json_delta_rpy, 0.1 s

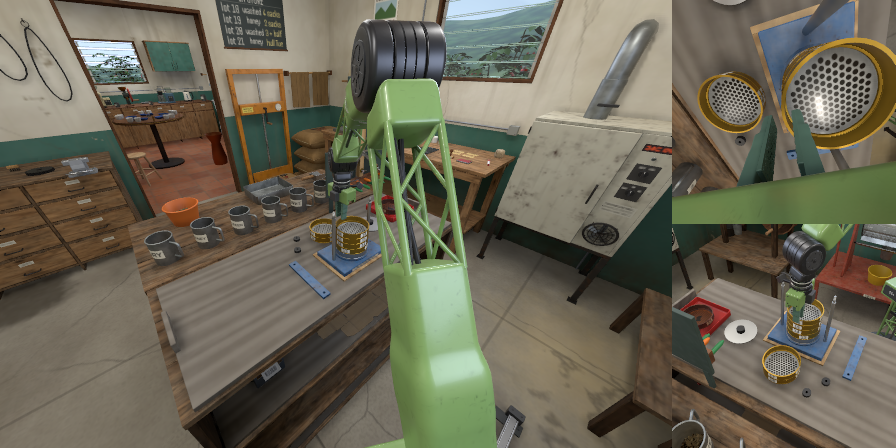R 845 12 169, 0 0 -100, -86 -51 0, 21. Base. Head -10 33. Camera 27 179 681, 83 -15 -54, -18 -98 0

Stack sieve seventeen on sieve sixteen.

{"arm": {"position": {"x": 9.8, "y": 5.9, "z": 7.4}, "grip": 0.27}}
